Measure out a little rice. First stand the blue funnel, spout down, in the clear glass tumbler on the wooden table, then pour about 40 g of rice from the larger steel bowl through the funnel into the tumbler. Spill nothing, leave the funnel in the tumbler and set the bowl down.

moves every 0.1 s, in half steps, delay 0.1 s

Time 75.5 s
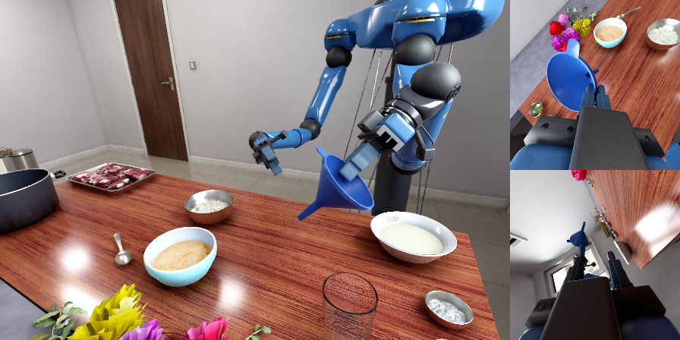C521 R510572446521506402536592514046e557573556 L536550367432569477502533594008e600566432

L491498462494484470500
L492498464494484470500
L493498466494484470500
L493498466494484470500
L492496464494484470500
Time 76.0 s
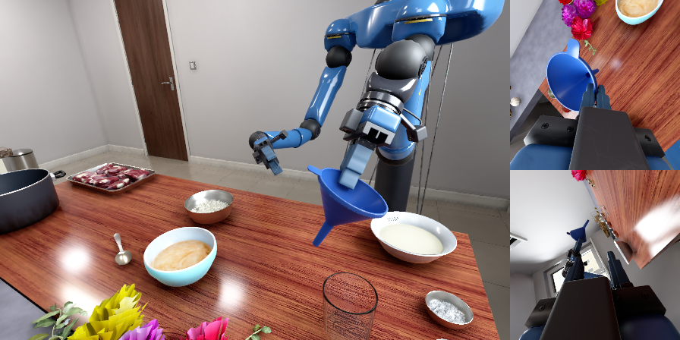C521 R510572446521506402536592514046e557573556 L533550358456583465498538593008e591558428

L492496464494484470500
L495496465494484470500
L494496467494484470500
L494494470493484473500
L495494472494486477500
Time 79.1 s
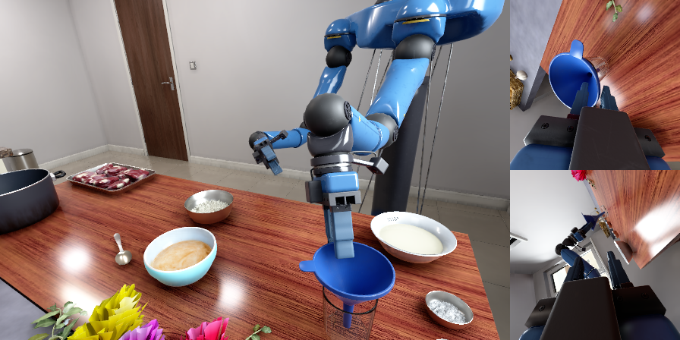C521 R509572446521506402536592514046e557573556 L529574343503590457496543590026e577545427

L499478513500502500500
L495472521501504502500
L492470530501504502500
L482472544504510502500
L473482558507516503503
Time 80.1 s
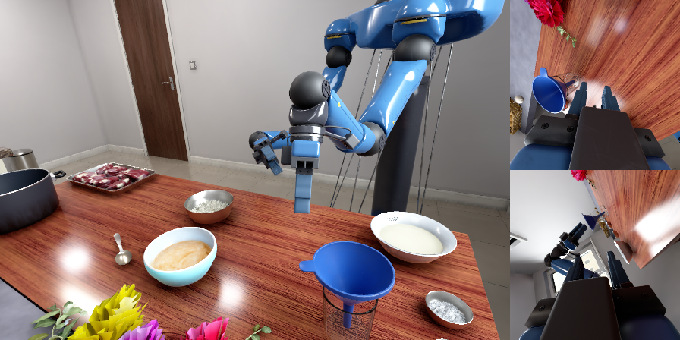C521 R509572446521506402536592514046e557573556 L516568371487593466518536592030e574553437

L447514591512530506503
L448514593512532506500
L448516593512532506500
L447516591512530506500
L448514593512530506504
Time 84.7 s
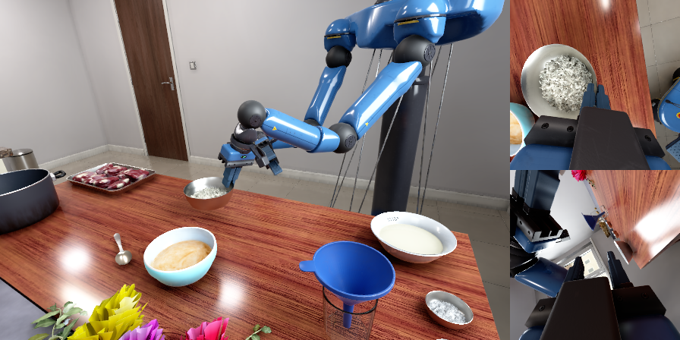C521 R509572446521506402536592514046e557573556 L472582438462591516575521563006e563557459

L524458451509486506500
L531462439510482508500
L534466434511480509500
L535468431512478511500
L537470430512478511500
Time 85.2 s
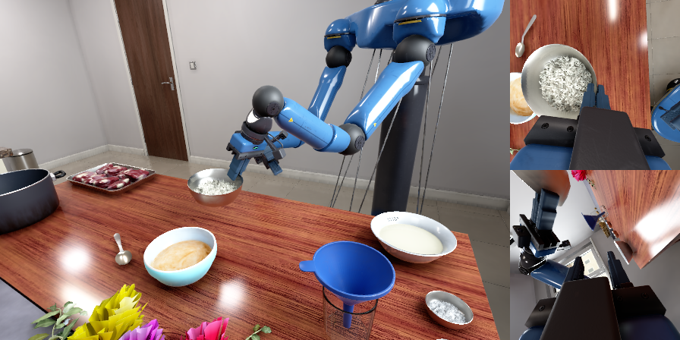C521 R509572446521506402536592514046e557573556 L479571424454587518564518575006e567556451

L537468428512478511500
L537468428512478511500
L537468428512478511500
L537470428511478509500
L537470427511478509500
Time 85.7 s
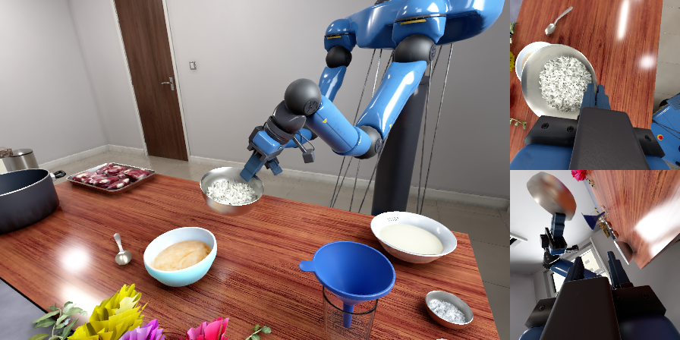C521 R509572446521506402536592514046e557573556 L490563404442580518544512589006e574556440

L537468428512478511500
L537468427512476511500
L537468428511476509500
L537470428511478509500
L537468428512478511500
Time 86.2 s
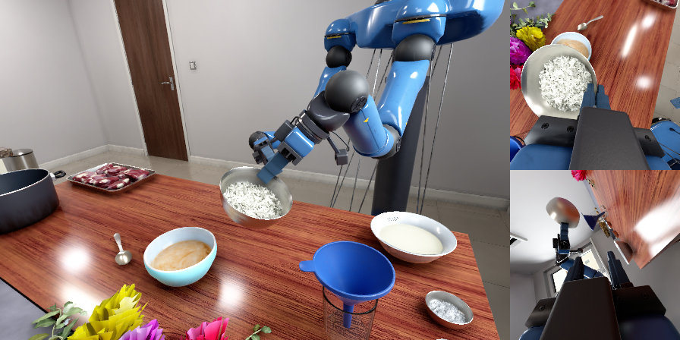C521 R509572446521506402536592514046e557573556 L500555383432572514523503597006e582553430

L537470430512480511500
L536472436512482511500
L532472441512482514500
L528476453510486515500
L522480465512490516500
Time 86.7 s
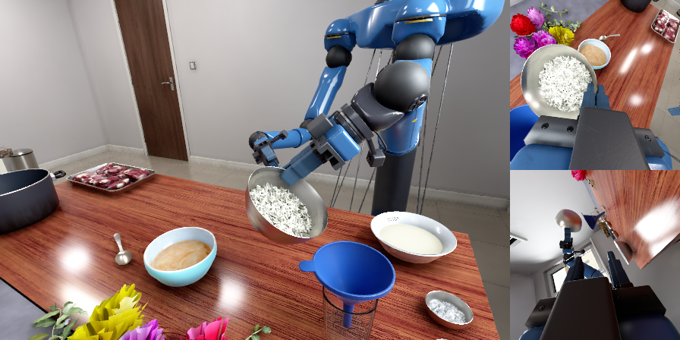C521 R509572446521506402536592514046e557573556 L509547364423563509504491599006e589547420

L517484476513494518500
L516488484511496519500
L515490490511498519500
L513492494511500519500
L511490495509500516500
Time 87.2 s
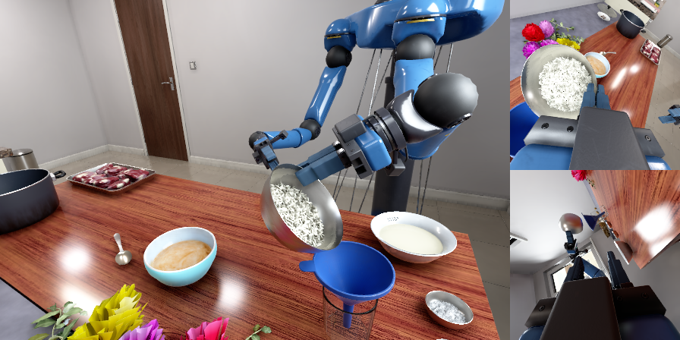C521 R509572446521506402536592514046e557573556 L514544357413548512502479598006e595548417

L511492495508500514500
L508494497505500511500
L506496498504500509500
hold
hold
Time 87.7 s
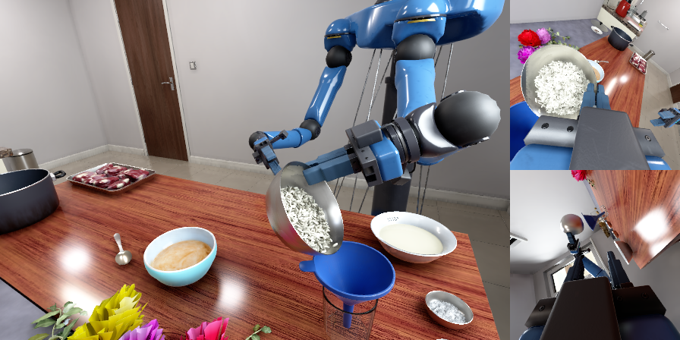C521 R509572446521506402536592514046e557573556 L517543356408536515505471596006e599549417

hold
hold
L501496502
L501494502
hold
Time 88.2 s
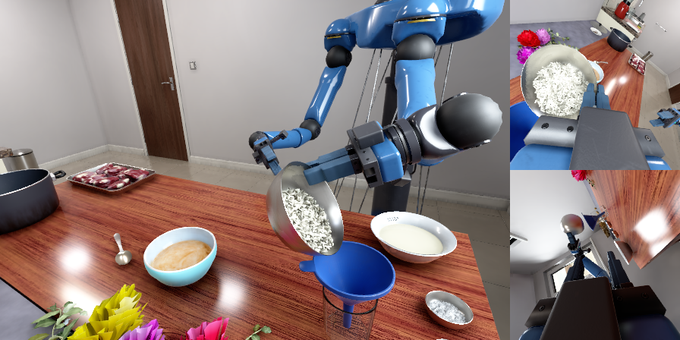C521 R509572446521506402536592514046e557573556 L517543356408536515505471596006e599549417

L500496503
hold
L501498502
hold
hold
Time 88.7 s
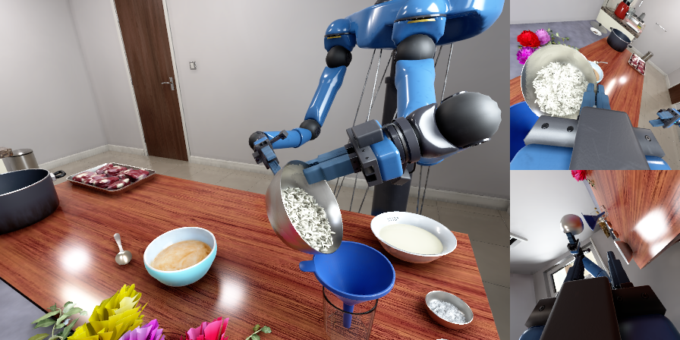C521 R509572446521506402536592514046e557573556 L516542356408536515505471596006e599549417

hold
L504498495500500503500
L508498490501502504500
L509496491502502506500
L507494495503500508500
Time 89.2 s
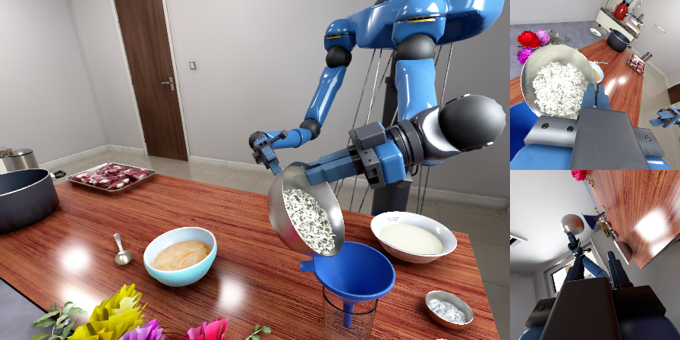C521 R509572446521506402536592514046e557573556 L518542355407534517506471595006e599548416

L508494497505500511500
L509494496505500514500
L511492495506500515500
L513490494509500516500
L514490492509500516500
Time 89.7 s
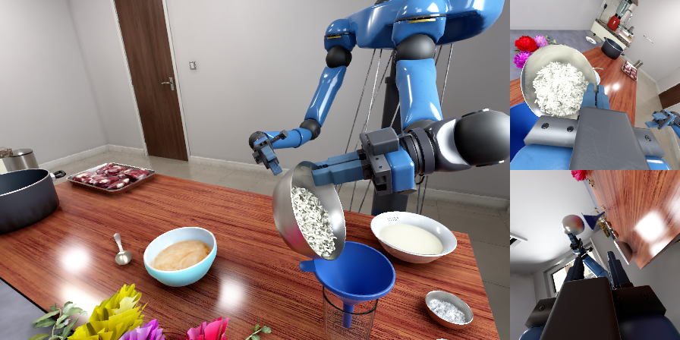C521 R509572446521506402536592514046e557573556 L519542353405524518509466594006e601548416

L514490492509500516500
L515490494510500518500
L515490494508500519500
L514492492510500518500
L513492494509500516500
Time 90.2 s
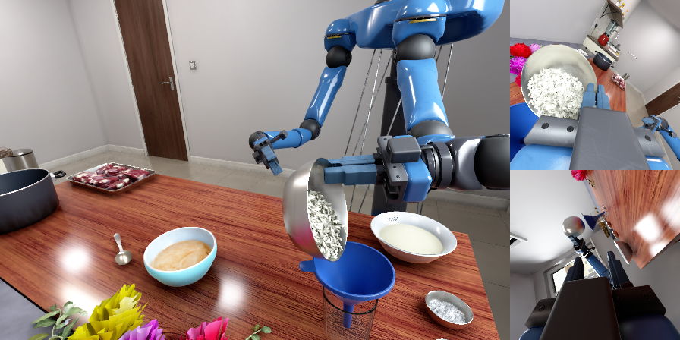C521 R509572446521506402536592514046e557573556 L523540351402507520515460590006e604549415

L513492494508500514500
L513494494506500513500
L511492495505500511500
L509494499504500509500
L504496499503500508500
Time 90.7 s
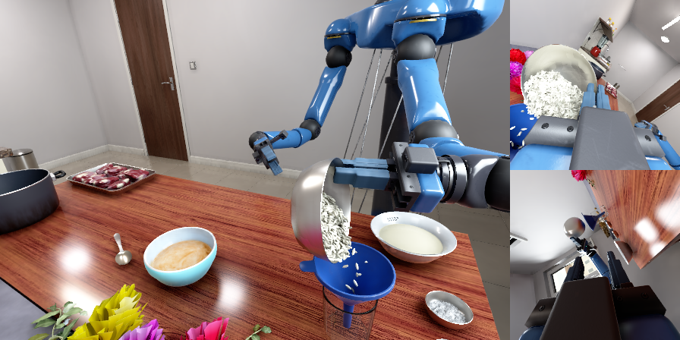C521 R509572446521506402536592514046e557573556 L527538349402492520521454586006e606549414

L503496500501500504500
L498498504496500498500
L490500507493500490500
L484504512488500484500
L480504514485500479500
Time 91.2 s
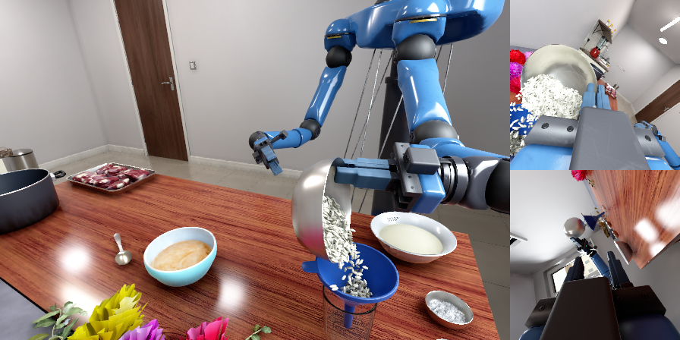C521 R510572446521506402536592514046e557573556 L526538349402494520520455587006e606549414

L484504512487500482500
L489502508491500487500
hold
hold
L501498502498500501500
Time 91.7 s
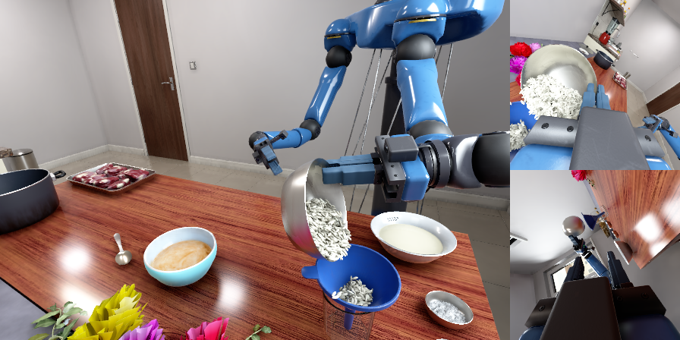C521 R509572446521506402536592514046e557573556 L522540352402510519514460591006e604549415

hold
hold
hold
hold
hold
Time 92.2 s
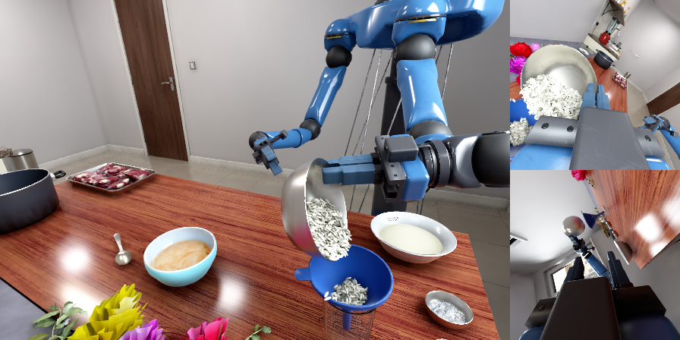C521 R509572446521506402536592514046e557573556 L522540352402510519514461591006e604549415

hold
hold
hold
hold
hold
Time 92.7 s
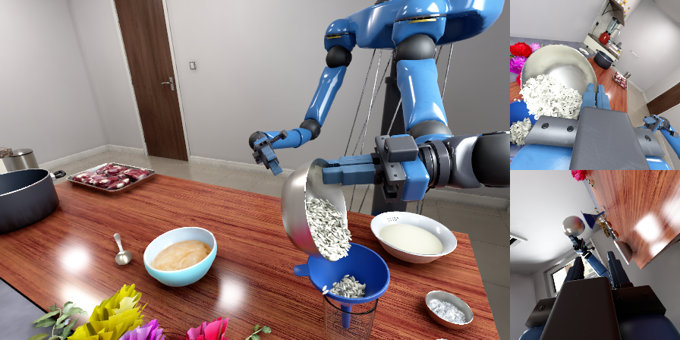C521 R509572446521506402536592514046e557573556 L522540352402510519514461591006e604549415

hold
hold
hold
hold
hold
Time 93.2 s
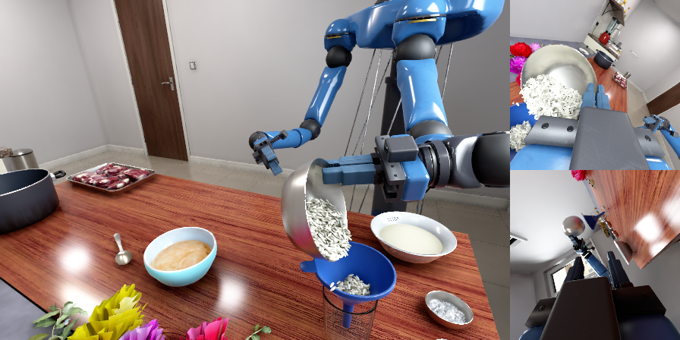C521 R509572446521506402536592514046e557573556 L522540352402510519514461591006e604549415

hold
hold
hold
hold
hold
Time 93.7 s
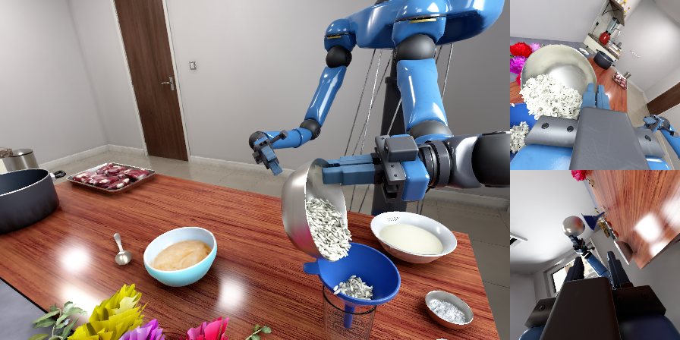C521 R509572446521506402536592514046e557573556 L522540352402510519514461591006e604549415

hold
hold
hold
hold
hold
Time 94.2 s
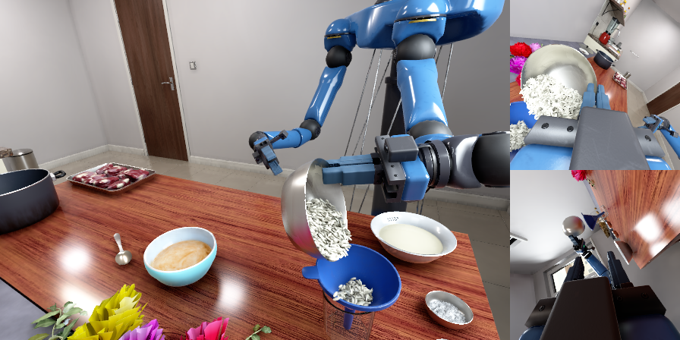C521 R509572446521506402536592514046e557573556 L522540352402510519514461591006e604549415

hold
hold
hold
hold
hold
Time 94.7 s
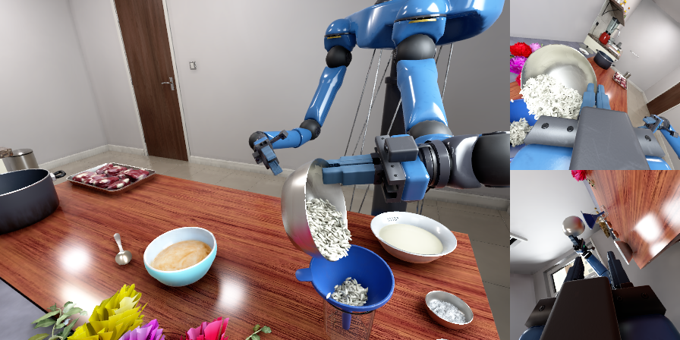C521 R509572446521506402536592514046e557573556 L522540352402510519514461591006e604549415

hold
hold
hold
hold
hold
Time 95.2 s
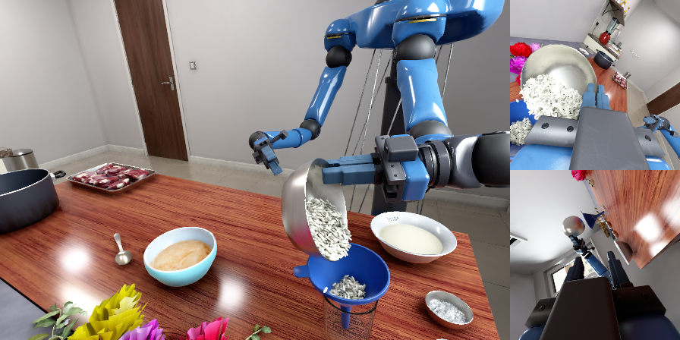C521 R509572446521506402536592514046e557573556 L522540352402510519514461591006e604549415

hold
hold
hold
hold
hold
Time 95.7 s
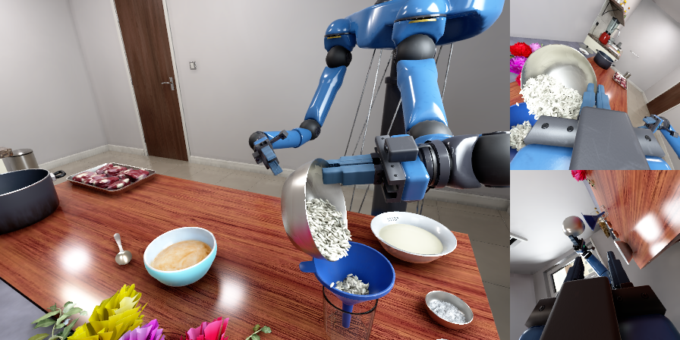C521 R509572446521506402536592514046e557573556 L522540352402510519514461591006e604549415

hold
hold
hold
hold
hold
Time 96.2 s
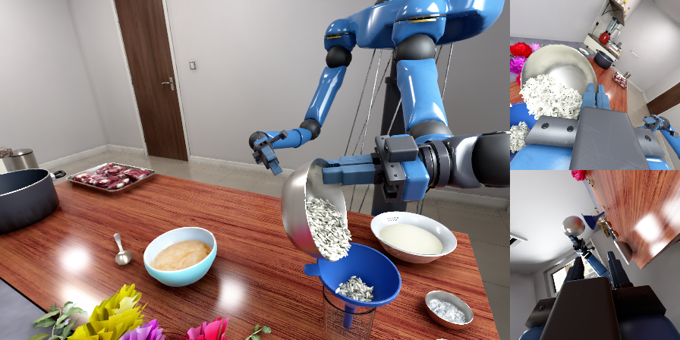C521 R509572446521506402536592514046e557573556 L522540352402510519514461591006e604549415

hold
hold
hold
hold
hold
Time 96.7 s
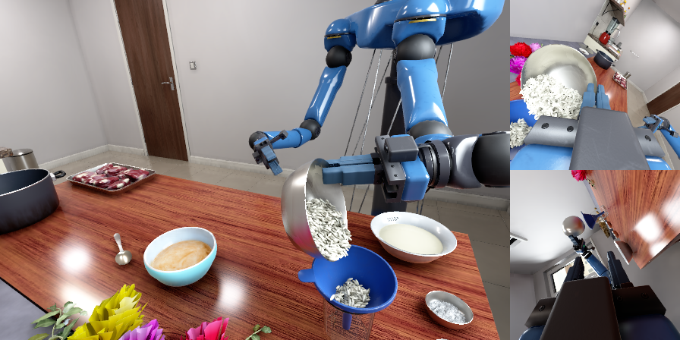C521 R509572446521506402536592514046e557573556 L522540352402510519514461591006e604549415

hold
hold
hold
hold
hold
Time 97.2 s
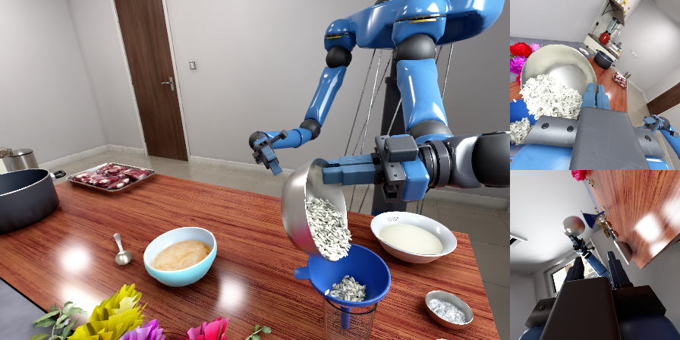C521 R509572446521506402536592514046e557573556 L522540352402510519514461591006e604549415

hold
hold
hold
hold
hold
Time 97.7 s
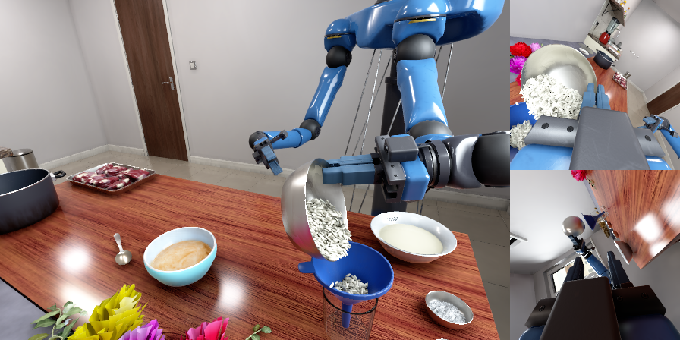C521 R509572446521506402536592514046e557573556 L522540352402510519514461591006e604549415

hold
hold
hold
hold
hold
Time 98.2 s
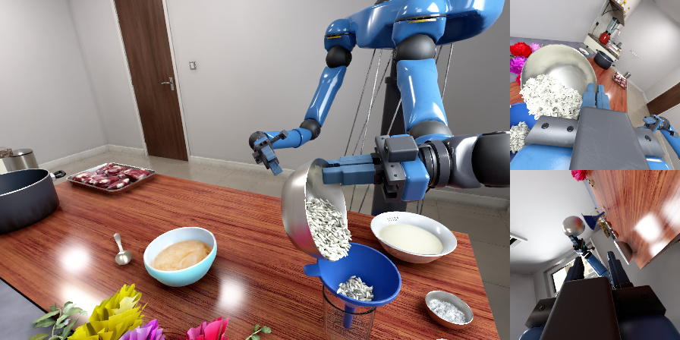C521 R509572446521506402536592514046e557573556 L522540352402510519514461591006e604549415

hold
hold
hold
hold
hold
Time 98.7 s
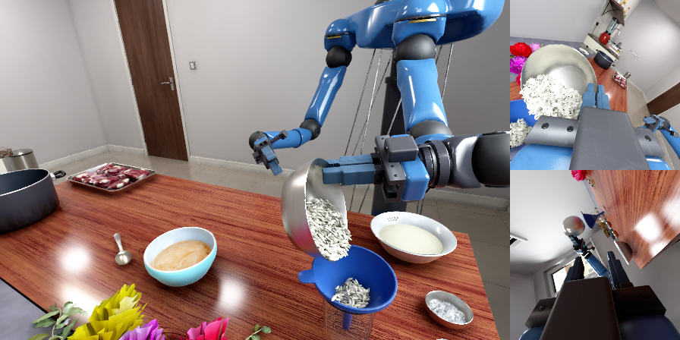C521 R509572446521506402536592514046e557573556 L522540352402510519514461591006e604549415

hold
hold
hold
hold
hold
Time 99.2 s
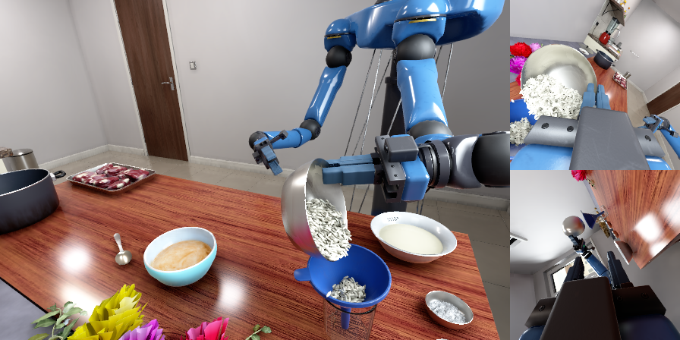C521 R509572446521506402536592514046e557573556 L522540352402510519514461591006e604549415

hold
hold
hold
hold
hold
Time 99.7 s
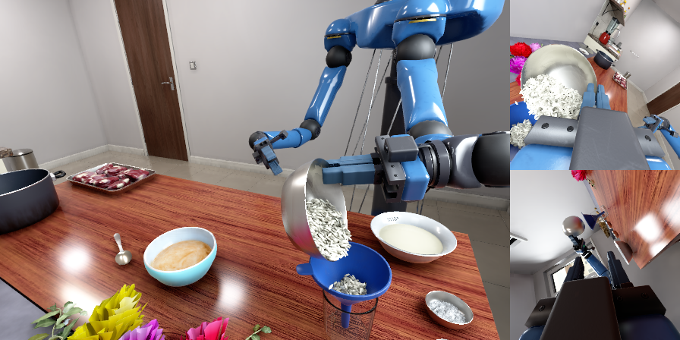C521 R509572446521506402536592514046e557573556 L522540352402510519514461591006e604549415

hold
hold
hold
hold
hold
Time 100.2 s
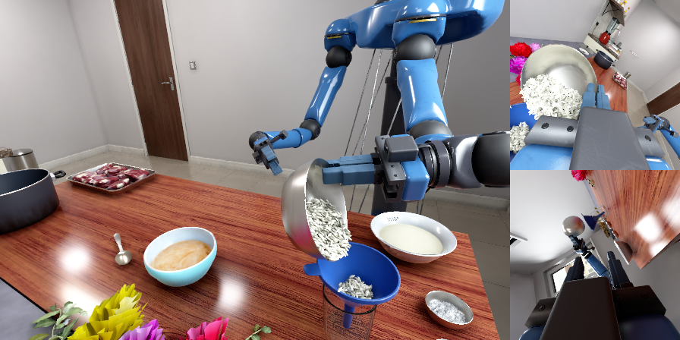C521 R509572446521506402536592514046e557573556 L522540352402510519514461591006e604549415

hold
hold
hold
hold
hold
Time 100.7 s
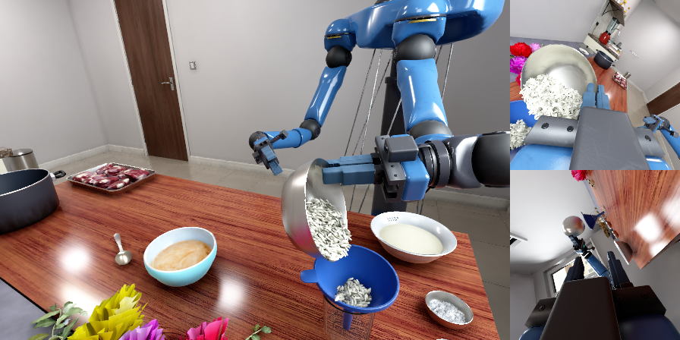C521 R509572446521506402536592514046e557573556 L522540352402510519514461591006e604549415

hold
hold
hold
hold
hold
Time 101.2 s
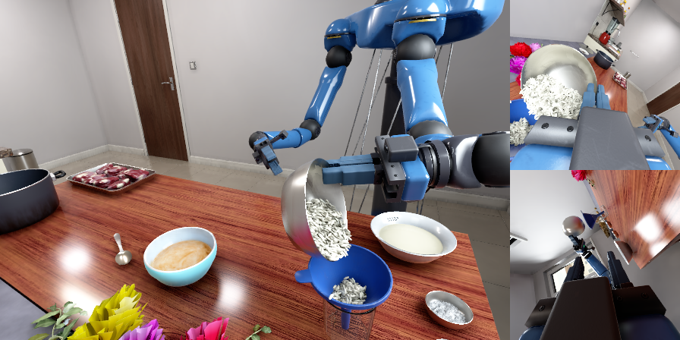C521 R509572446521506402536592514046e557573556 L522540352402510519514461591006e604549415

hold
hold
hold
hold
hold
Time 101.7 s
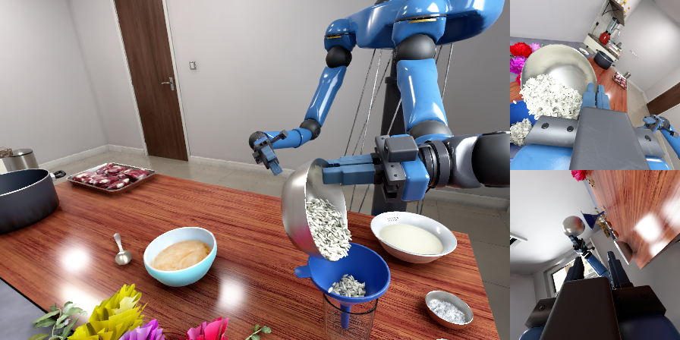C521 R509572446521506402536592514046e557573556 L522540352402510519514461591006e604549415

hold
hold
hold
hold
hold
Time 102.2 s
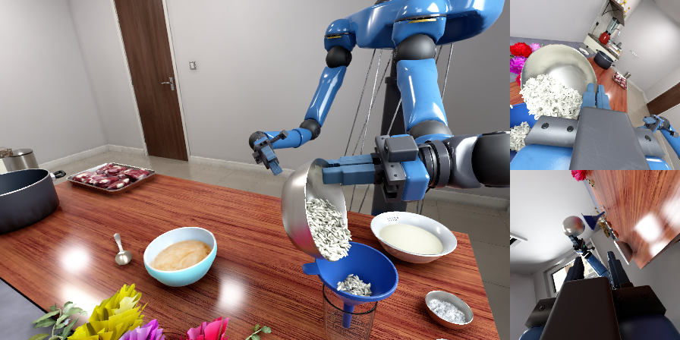C521 R509572446521506402536592514046e557573556 L522540352402510519514461591006e604549415

hold
hold
hold
hold
hold
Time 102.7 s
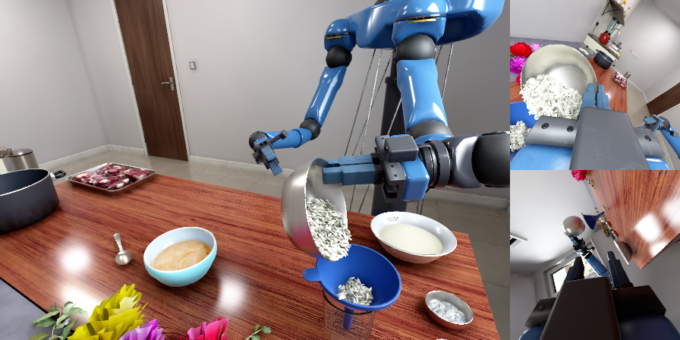C521 R509572446521506402536592514046e557573556 L522540352402510519514461591006e604549415

hold
hold
hold
hold
hold
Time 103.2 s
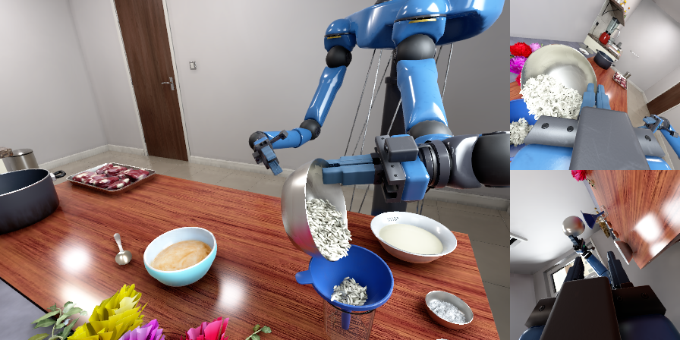C521 R509572446521506402536592514046e557573556 L522540352402510519514461591006e604549415

L497498500497500495500
L494500499493500490500
L491500501491500487500
L490500500488500484500
L488500501485502479500
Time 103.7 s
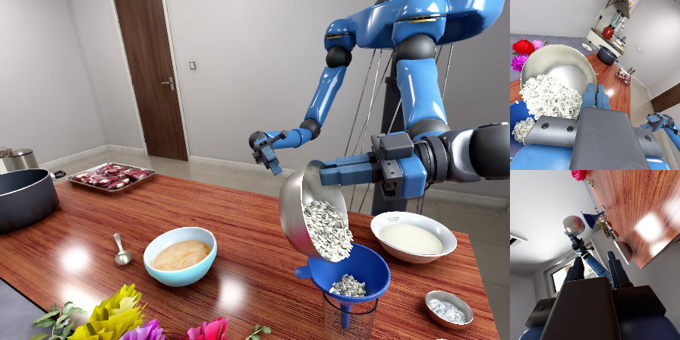C521 R509572446521506402536592514046e557573556 L521541352403518519511463592006e602547415

L486502505484502477500
L487504509484502477500
L488504511483502475500
L488504511483502475500
L488506511484504477500
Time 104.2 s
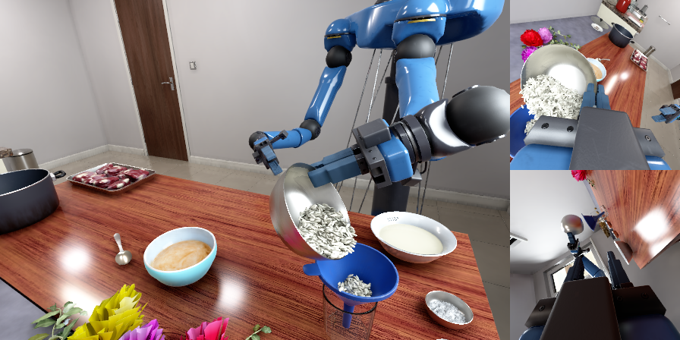C521 R509572446521506402536592514046e557573556 L518542353411542516505475597006e598543414

L490506510484504477500
L492508510481502477500
L494512509481502477500
L496512508483504475500
L497512507483502475500
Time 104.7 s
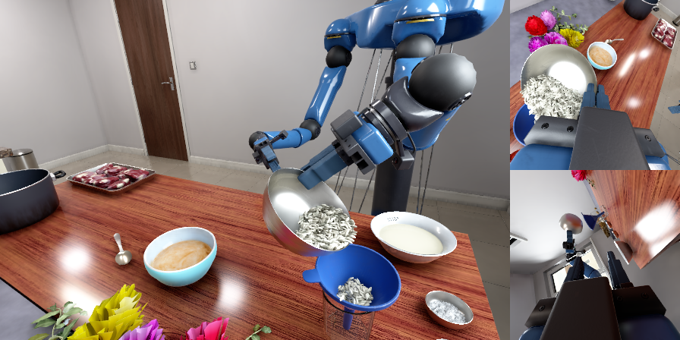C521 R509572446521506402536592514046e557573556 L515545355424564510504490599006e591541415

L497512507481502477500
L496514505481504477500
L496512508484504477500
L495512511484502477500
L493514515482504478500
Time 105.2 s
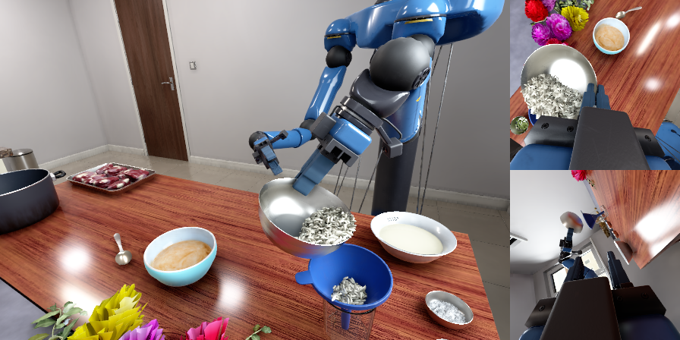C521 R509572446521506402536592514046e557573556 L514550357441581500506504600006e585539418

L487516526485508482500
L482516540488512486500
L471518557490516490500
L463522572493520493500
L455524583495524496500
